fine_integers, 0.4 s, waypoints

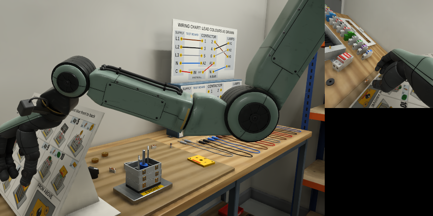R 352 602 142, -2 12 -99, 74 67 7, 31, tips 19 31 148, 31 81 150, 8 82 150, -13 48 79. Base. Camera -262 517 399, 91 -37 -19, -38 -93 2
35218,60206,14181,-12392,-28150,-1570,3074,1919,3136,14844,3070,8090,14959,786,8150,14989,-1326,4843,7931,0,0,0

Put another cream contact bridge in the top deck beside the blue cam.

35609,62560,6242,-13354,-27788,-1167,3083,1933,3129,14846,3072,8084,14961,781,8081,14985,-1327,4843,7887,-22,0,-3
